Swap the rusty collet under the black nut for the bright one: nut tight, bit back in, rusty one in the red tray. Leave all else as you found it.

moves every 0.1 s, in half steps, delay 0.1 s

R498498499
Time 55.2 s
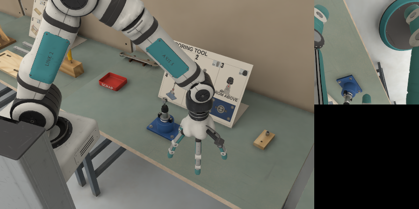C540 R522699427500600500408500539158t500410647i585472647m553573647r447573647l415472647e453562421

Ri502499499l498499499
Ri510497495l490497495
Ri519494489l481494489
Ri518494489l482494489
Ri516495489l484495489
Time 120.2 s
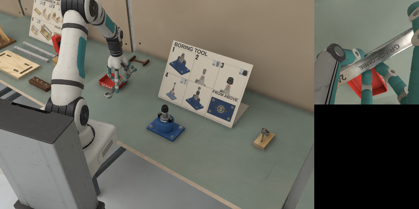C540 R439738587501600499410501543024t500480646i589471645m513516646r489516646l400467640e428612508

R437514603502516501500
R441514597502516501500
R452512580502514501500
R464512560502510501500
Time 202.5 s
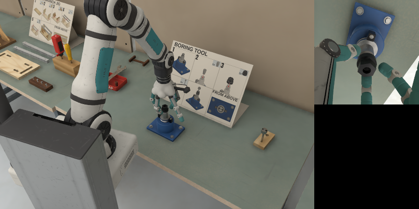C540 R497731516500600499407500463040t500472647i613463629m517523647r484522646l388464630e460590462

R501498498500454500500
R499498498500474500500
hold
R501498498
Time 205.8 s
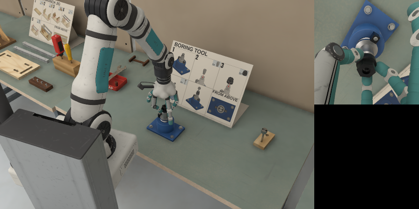C540 R497732516500600500590500544026t500479646i589471645m513517647r488518646l411471645e461591462

R501498496500604500500
R501498496500606500500
R501498496500606500500
R501498496500606500500
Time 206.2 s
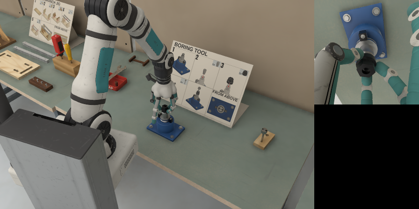C540 R497732516500600500595500468026t500479646i589471645m513517646r488518646l411471645e461591462

R501498496500604500500
R499498496500604500500
R499498496500606500500
R499498496500606500500
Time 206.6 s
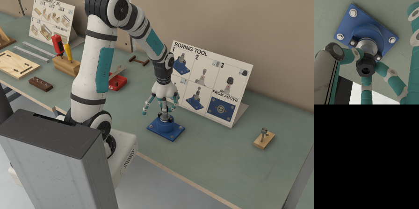C540 R497732516500600500537500407026t500479646i589471645m512517646r487517646l411471645e461591462

R499498498500604500500
R501498498500594500500
R501498498500576500500
R501498498500550500500
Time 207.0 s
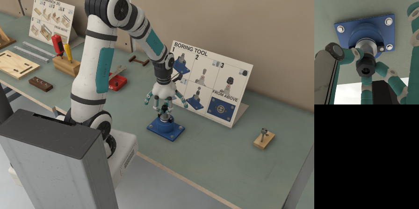C540 R497732516500600500476500403026t500479646i589471645m512517646r487517646l411471645e461590462

R499498498500522500500
Rt500508496m495495497r502493497
Rt500506497m496496498r501494498
hold
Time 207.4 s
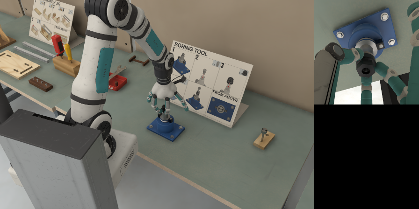C540 R497732516500600500461500408027t500479646i589471645m512517646r487517646l411471645e461590462

Rt500503499m498498499r501497499
R501498498500496500500t500501500m500499500r501500500
R501498498500490500500t500500499m500501500r500501500
R501498498500482500500t500500499m500501500
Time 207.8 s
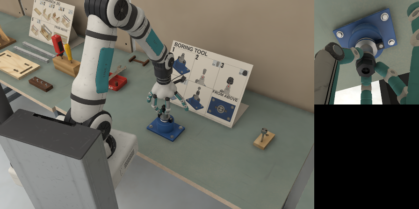C540 R497732516500600500463500407028t500478647i589471645m512518647r486518647l411471645e461590462

R501498498500460500500t500499499m501501499r500501499
R499498498500426500500t500499500r499501499
R499498498500404500500t500496500m503503499r497504499
R501498498500396500500t500496500
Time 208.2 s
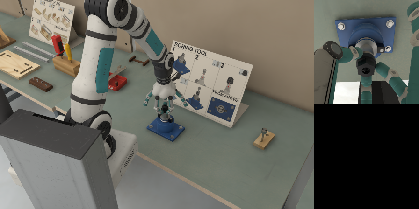C540 R497732516500600500502500400031t500476646i589471645m513519646r486519646l411471645e461590462

R501498498500394500500i507498496m503503500r499502500l493498497
R501498498500394500500i513496492r500501501l487496492
R501498498500394500500i518494488l487496492
R501498498500396500500i515495490l487496491
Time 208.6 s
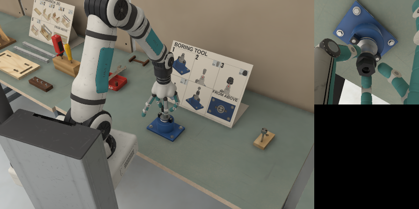C540 R497731516500600500572500430039t500472646i597469641m516522646r484522646l403468641e460590462

R501498498500396500500i512496491l489497492
R499498498500394500500l491497493
R499498498499394502500l494498495
R501498496499396502500i502499498
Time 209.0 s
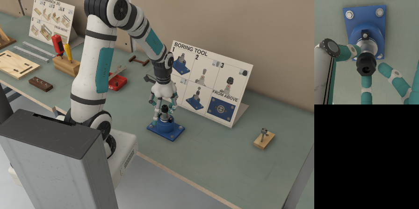C540 R497731516501600500600499500039t500472646i611464631m516522646r484522646l389464631e460590462

R501498496502396501500
R501498498502394501500
R501498498500396500500
R501498498500408500500
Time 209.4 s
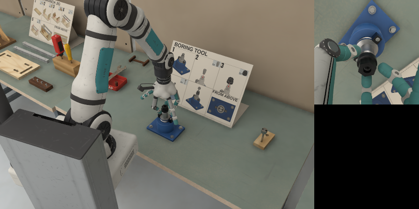C540 R497731516500600500571500570039t500472646i612463629m516522646r484522646l387463629e460590462

R499498498500424500500
R499498498500448500500
R501498498500468500500
R501498498500486500500
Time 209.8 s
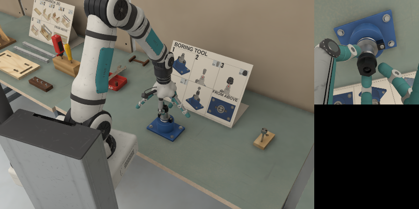C540 R497731516500600500527500596039t500472646i612463629m516522646r484522646l387463629e460590462

R501498498500496500500
hold
hold
R499500498
R499502498t500504500m498497500r502497500
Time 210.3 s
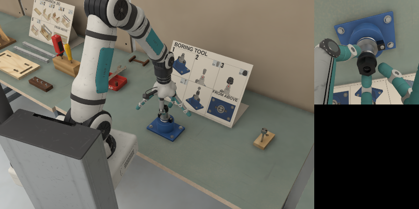C540 R497731516500600500525500597039t500472646i612463629m516522646r484522646l387463629e460590462

Rt500507500m496495500
Rt500504500m497497500r503496500
R501498498501508498500t500504500m497497500r503496500
R501498498501518498500t500499500m499499500r503496500
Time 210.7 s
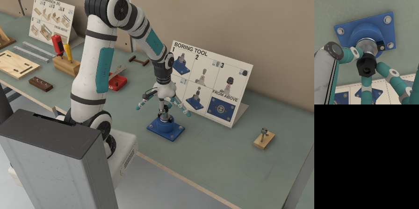C540 R497732516500600500528500596030t500477647i612463629m514519646r487519647l387463629e460591462

R501498498502538501500t500501500m500499500r501498500
R501498498502558501500t500504498i499501501m498497498r501498498
R499500496500582500500t500509496i495502505m496495497r503495497l504501503
R499500498500598500500t500511494i494502505m494493495r504493495l507502506
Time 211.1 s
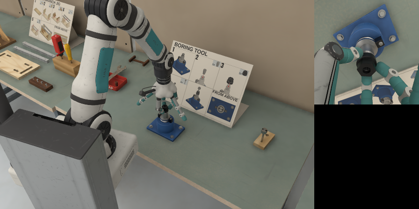C540 R497732516500600500557499582028t500477646i612464630m513518646r488518646l387463629e460590462

R499498498500604500500t500510495i494502505m495493496r504492496
R501498498502606501500i494502505l506502505
R501498498502608501500i494502505l506502505
R501498498500608500500i494502504l506502505
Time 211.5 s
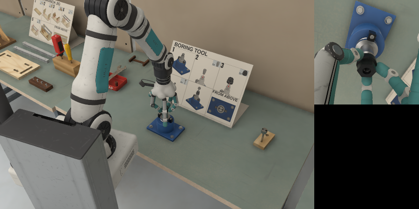C540 R497732516500600500598499520027t500479646i605466636m513517645r488518646l395466636e460591462

R501498498500606500500i494502504l506502504
R501498498502606501500i495502503l503501502
R501498498502608501500i494502504
R501498498500608500500i494502503r504492496l503501502
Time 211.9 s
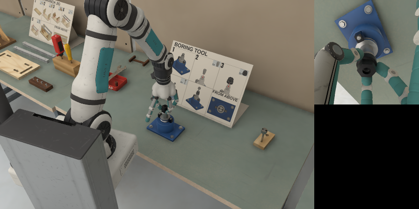C540 R497732516500600500583500444027t500479646i598468641m513517645r488518646l401468640e460591462

R501498498500604500500
R501498498500586500500
R501498498500566500500i496501502
R501498498500542500500t500508497m497495498r503493497
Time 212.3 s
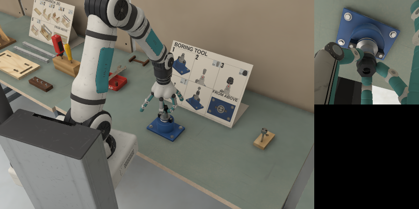C540 R497732516500600500524500403027t500479646i592470644m513517645r488518646l404469642e461591463

R501498498502526501500t500506497m497496498r502494497
Rt500507497r502493497
R501498498500504500500t500508496m495495497r502492497
Rt500509496m494494497
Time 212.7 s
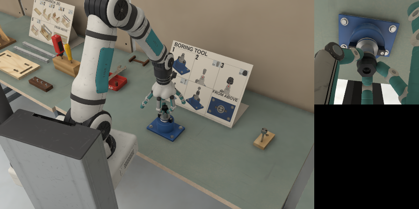C540 R497732516500600500512500401027t500479646i589471645m514517646r488518646l404469642e461591462

Rt500510495r503491496
Rt500507497m495496498r502493497
R501496498t500502499m499499499r501498499
Rt500499500m501500500r500501500
Rm501501500r499501500
Rt500499500
Rt500499500r499500500
R501496496t500497500m502502500r498502500
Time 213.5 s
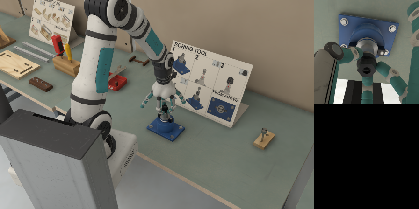C540 R497732516500600500512500401031t500477646i589471645m515518646r487520647l404469642e460590462

R501488496t500494500i508497496m503505500r496504500l495498496
R499476498i513496492r496504500l491497493
R499456498t500496500i518494488m502504500l487496490
R498442501500496500500i515495489l488496491
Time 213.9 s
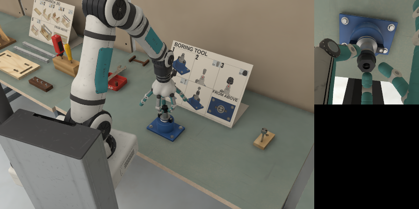C540 R497727516500600500512500401042t500471646i601467639m517523646r484524647l396466637e458589459

R490446514500482500500i511497492
R477462529500464500500i506498495r499500500l495499496
R464486546500444500500i503499497
R456506558500430500500l499500499
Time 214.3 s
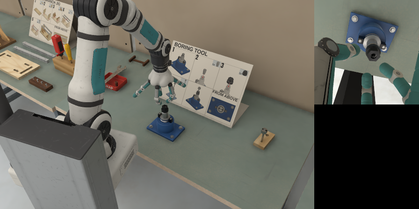C540 R494718521500600500530500405043t500470646i612464630m518524646r483524647l388464630e455587456

R452516565500422500500i502499498
R449514567500418500500i502499498
R449514567499418502500i504499496l499499499
R449514567499420502500l498499498
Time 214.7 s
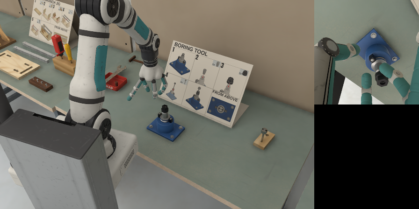C540 R483722535501600499578499437044t500470646i611464631m518524646r482524647l389464631e453590464

R449514567499420502500
R448514566499418502500l499500499
R449514567499418502500i502499498
R449514567499418502500
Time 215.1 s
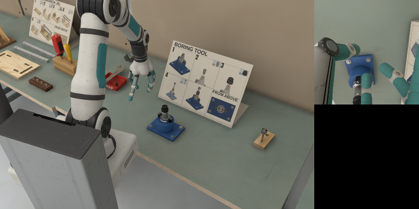C540 R471725552500600498600500500044t500470646i610464631m518524646r482524647l387463629e451596478

R449514567498420499500i503499497
R449514567498420499500
R449514567498418499500
R450514565500418500500
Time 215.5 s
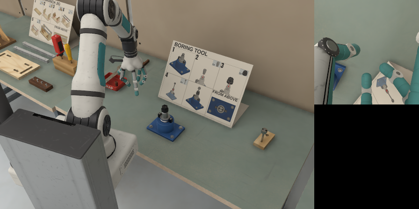C540 R460729566503600496582500557044t500470646i611464631m518524646r482524647l387463629e446604488

R450514565500420500500
R451514567501420498500
R449514567501418498500
R449514567501418498500
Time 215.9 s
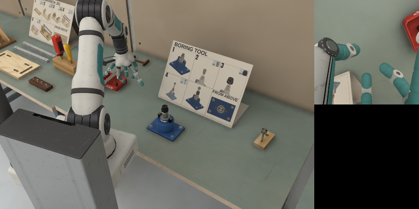C540 R449732581505600498535500594044t500470646i611464631m518524646r482524647l387463629e441613497

R450512565501418498500
R450512565501418498500
R450514565501420498500
R449514567502420501500
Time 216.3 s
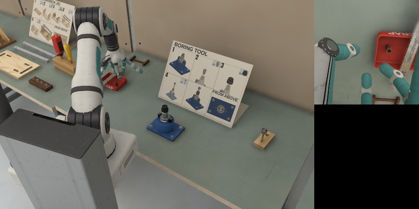C540 R438736596507600501476501597044t500470646i611464631m518524646r482524647l387463629e436624505

R452514565502420501500
R453512561502422501500
R460510551502434501500
R470506539502450501500
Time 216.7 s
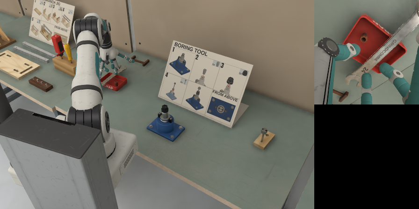C540 R428739609505600505428501570044t500470646i611464631m518524646r482524647l387463629e432637512

R480504525502466501500
R487502515502478501500
R493500508502488501500
R497500503500494500500
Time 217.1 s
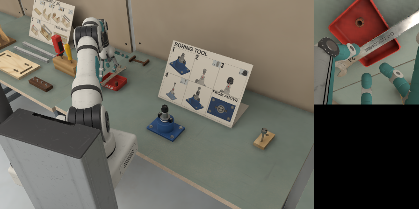C540 R424740614504600506417500555044t500470646i611464631m518524646r482524647l387463629e430643513

hold
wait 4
R503496497
hold
hold
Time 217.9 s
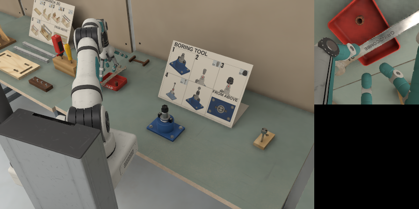C540 R424740614504600506416500554044t500470646i611464631m518524646r482524647l387463629e430644514

hold
R499508496
R499522496501498502500
R499542496
R501554498
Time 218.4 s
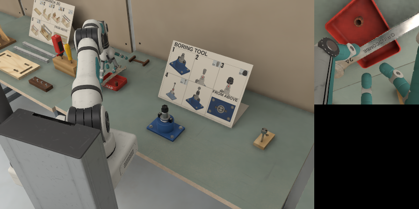C540 R424743614503600506416499554044t500470646i611464631m518524646r482524647l387463629e430645514

R499548498
R499532498
R501516496
R501510496
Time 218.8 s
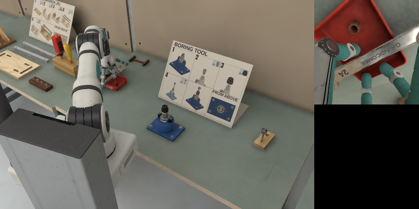C540 R424753614503600506415499553044t500470646i611464631m518524646r482524647l387463629e430651516

hold
hold
hold
R503498497t500501500i502499498m499499500r501499500
R502500499501500498500t500505500m497497500r503496500
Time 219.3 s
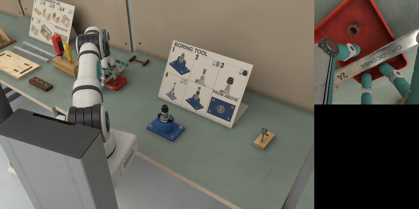C540 R424754614503600506415499553044t500470646i611464631m518524646r482524647l387463629e430652516

Rt500508500m495494500r505493500
Rt500510500m493492500r507491500
Rt500504500m498497500r502497500
R501498496t500504498i499500500m497497498r503496498l502500502
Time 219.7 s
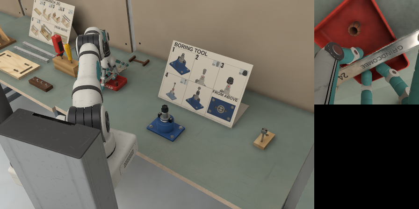C540 R424754614504600506415500553028t500479647i612463630m513518647r487518647l387463629e430652516

Rt500507496i497501503m497495497r504494496l505502505
Rt500510495i494502505m495492496r506492495l506502505
Ri494502505l507502506
Ri494502505l506502505
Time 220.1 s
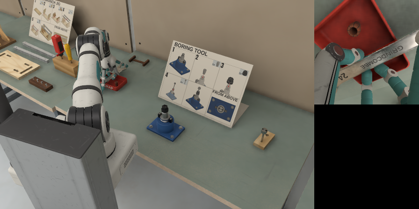C540 R424754614504600506415500553024t500480646i606465635m511517646r489517646l393465634e430652516

Rt500509495i494502505r504492496l506502505
Ri495502504r503492496l506502505
R501494496i497501502l504501503
R501486496
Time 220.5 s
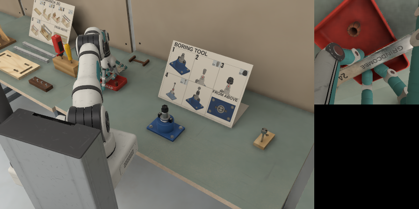C540 R424754614504600506415500553024t500480646i600467640m511517646r489516646l399467639e430652516

R501472496
R501444498
R501420496500502500500
R504406485m498492496r502492496
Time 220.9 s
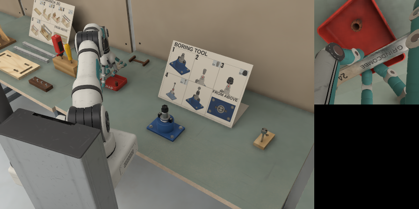C540 R424747614504600507416500554024t500480646i597468642m511517646r489516646l400467640e430649515

R509408469500504500500
R516420444500510500500
R523438421498516499500
R528462404498518501500
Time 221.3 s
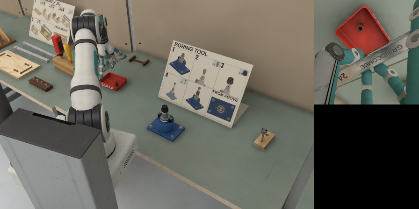C540 R427729604505600506420500560024t500479646i597468642m512516646r489516645l400467640e432625506

R529482394499520502500
R530492388500520500500
R532494389498520499500
R532494389498520499500t500510495i503499498m498493497r501493497
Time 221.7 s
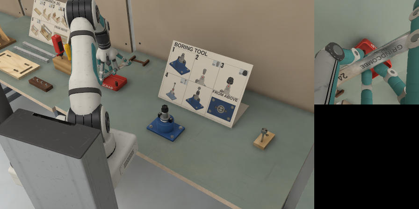C540 R432727584505600506428499569024t500479646i597468642m512516646r489516645l400467640e434611495

R532494389498520499500
R530494388498520499500
R532496391498520499500
R532496391498522499500
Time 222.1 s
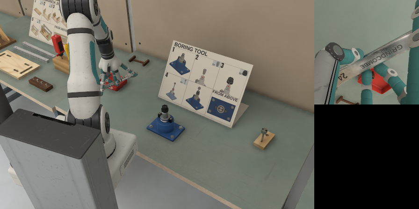C540 R439726560506600505439500579024t500479646i598468641m512516646r489516645l400467640e437598482

R532494391500522500500
R530494388500520500500
R532494389498520501500
R532496391498520501500
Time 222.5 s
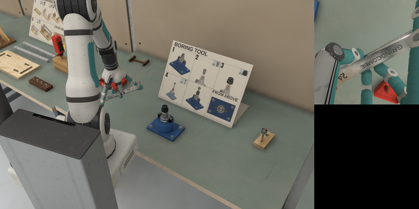C540 R446726537506600504452499588024t500479646i599468641m512516646r489516645l400467640e439589467

R532496391498520499500
R532496389498520499500
R533496393498520499500
R539502416500516500500t500511495r500493498
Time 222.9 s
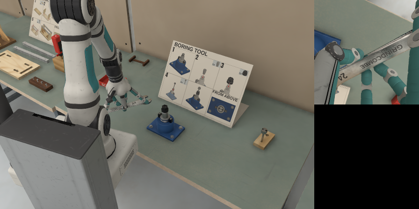C540 R452726514506600503466500594024t500479646i599468641m512516646r489516645l400467640e440584452

R540508441500510500500
R537508467
R527506485
R519504493m499492497r501492497
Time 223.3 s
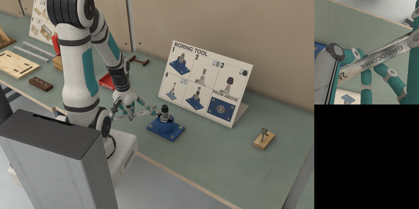C540 R460728503506600503472499596024t500480646i599468641m512516646r488516646l400467640e441582444

R512502495
hold
hold
hold
hold
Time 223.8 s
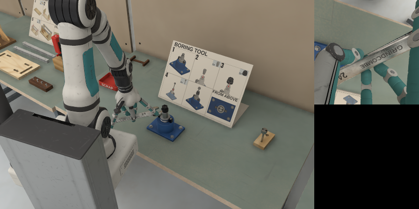C540 R462728503507600502472500596024t500479646i599468641m512516646r488516646l400467640e442582445

hold
R500498500
hold
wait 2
R508498502500498500500
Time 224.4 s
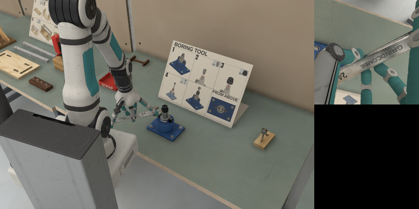C540 R462729503507600502472500596024t500479646i599468641m512516646r488516646l400467640e442582445

R515500506
R521500508500498500500
R522498511500498500500
R522496511
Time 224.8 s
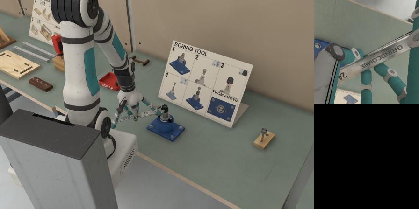C540 R465729504507600502470500596024t500479646i599468641m512516646r488516646l400467640e443583447

R522496511
R520496510
R518496509
R515498506t500511494m500492496
